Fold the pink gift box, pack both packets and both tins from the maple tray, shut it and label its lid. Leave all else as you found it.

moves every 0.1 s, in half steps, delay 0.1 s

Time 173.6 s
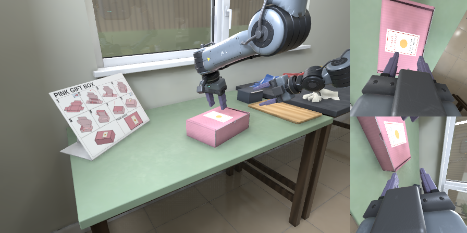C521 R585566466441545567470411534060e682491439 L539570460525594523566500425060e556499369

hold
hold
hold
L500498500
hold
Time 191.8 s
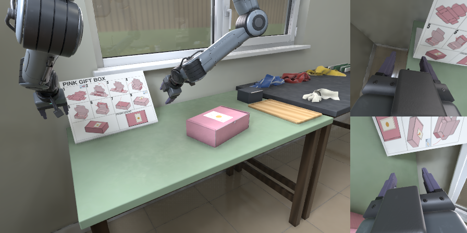C521 R484568504462562569470421554079e575493470 L375564447467574559587500549080e444490350

hold
hold
hold
hold
L500500500
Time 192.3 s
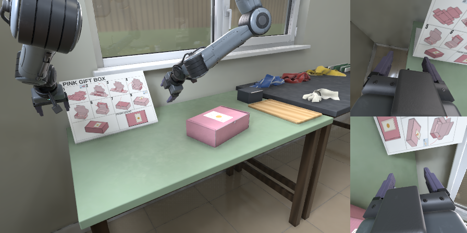C521 R485566503462562569470421554080e576493470 L376563447468574559588500548080e445489349

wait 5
R498500498
hold
hold
hold
hold
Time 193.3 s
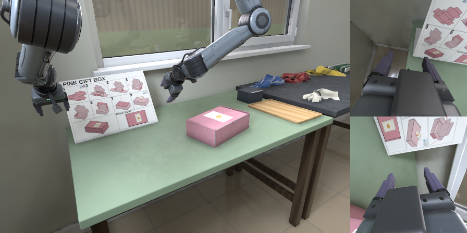C521 R484566503462562569470421554080e576493470 L376562447468574559588500548080e445489349

hold
hold
hold
hold
hold
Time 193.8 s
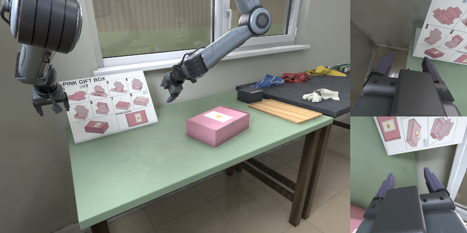C521 R484566503462562569470421554080e576493470 L376562447468574559588500548080e445489349

hold
hold
hold
hold
hold
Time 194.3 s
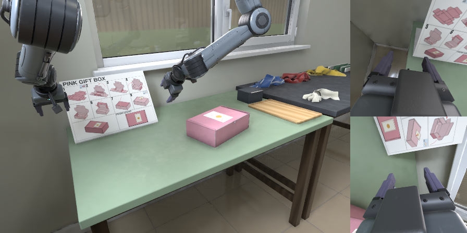C521 R484566503462562569470421554080e576493470 L376562447468574559588500548080e445489349

done
